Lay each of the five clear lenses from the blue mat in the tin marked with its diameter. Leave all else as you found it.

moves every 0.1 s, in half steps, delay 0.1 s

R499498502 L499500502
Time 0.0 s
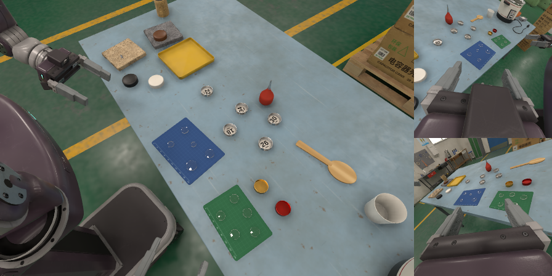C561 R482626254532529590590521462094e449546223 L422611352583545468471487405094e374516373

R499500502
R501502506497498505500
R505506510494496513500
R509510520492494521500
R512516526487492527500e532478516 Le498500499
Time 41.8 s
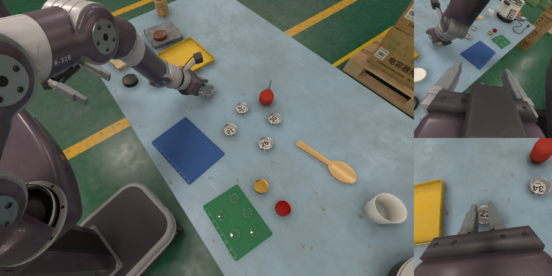C561 R495652390558570543560499420025e448554329 L422611352583545468471487405094e374516373

R498480496500500500540
R494466494500500500540
R491452492500500500540
R484438485500500500539
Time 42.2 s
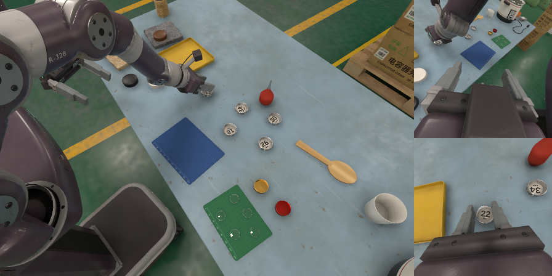C561 R494647389558570543560500420065e447547327 L422611352583545468471487405094e374516373

R474430478
R463430472
R461434468
R464446470
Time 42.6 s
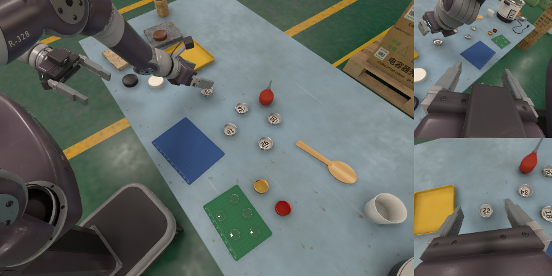C561 R488632384558569543560500420094e442533322 L422611352583545468470487405094e374516373

R472460477
R482476484
R490484489
R494492494
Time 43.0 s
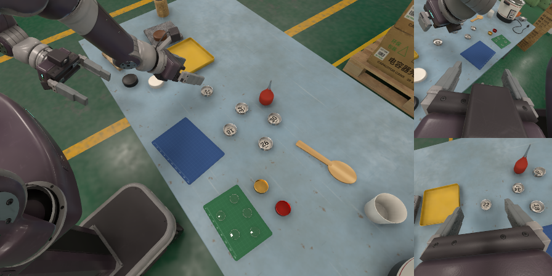C561 R483625380558569543560500420094e439526318 L422611352583545468470487405094e374516373

hold
hold
hold
hold
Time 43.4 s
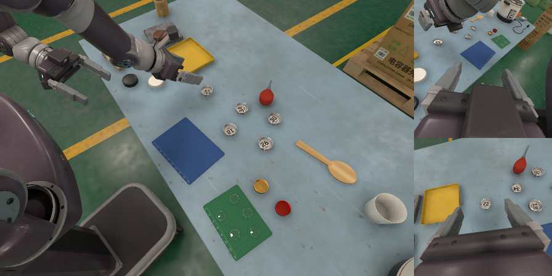C561 R482624380558569543560499420094e438526318 L422611352583545468471487405094e374516373

hold
hold
hold
hold
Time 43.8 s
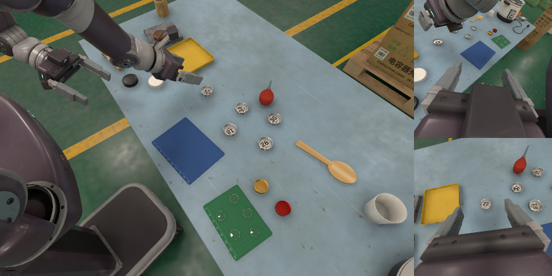C561 R482624380558570543560499420094e438526318 L422611352583545468471487405094e374516373

hold
hold
hold
hold
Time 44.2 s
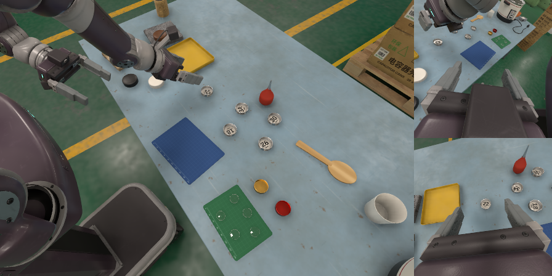C561 R482624380558570543560499420094e438526318 L422611352583545468471487405094e374516373

done
